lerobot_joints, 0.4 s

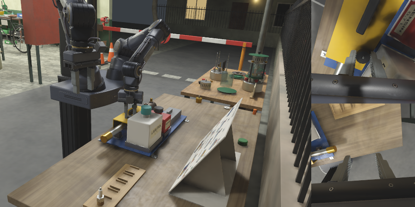R joints 38 11 -3 82 -15 74 -28, 351 -540 336, 0 0 -100, -17 -99 0, 48. L joints -31 75 34 83 -57 60 -158, 339 -200 112, 1 0 -100, 93 36 1, 26. Torso joints 580. Base. Camera 877 -1171 592, -37 86 -35, 91 41 7
{"right_j1.pos": 37.7, "right_j2.pos": 11.3, "right_j3.pos": -3.1, "right_j4.pos": 82.2, "right_j5.pos": -14.9, "right_j6.pos": 73.5, "right_j7.pos": -28.2, "right_grip.pos": 43, "left_j1.pos": -31.5, "left_j2.pos": 74.9, "left_j3.pos": 33.9, "left_j4.pos": 83.2, "left_j5.pos": -57.0, "left_j6.pos": 60.1, "left_j7.pos": -158.1, "left_grip.pos": 24, "t1.pos": 579.8, "forward.pos": 0.0, "left.pos": 0.0, "turn_left.pos": 0.0}

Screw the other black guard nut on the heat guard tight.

{"right_j1.pos": 37.8, "right_j2.pos": 11.3, "right_j3.pos": -3.1, "right_j4.pos": 82.2, "right_j5.pos": -14.9, "right_j6.pos": 73.5, "right_j7.pos": -28.3, "right_grip.pos": 43, "left_j1.pos": -31.4, "left_j2.pos": 75.0, "left_j3.pos": 34.1, "left_j4.pos": 83.2, "left_j5.pos": -56.8, "left_j6.pos": 60.1, "left_j7.pos": -158.4, "left_grip.pos": 38, "t1.pos": 579.9, "forward.pos": 0.1, "left.pos": 0.1, "turn_left.pos": 0.0}
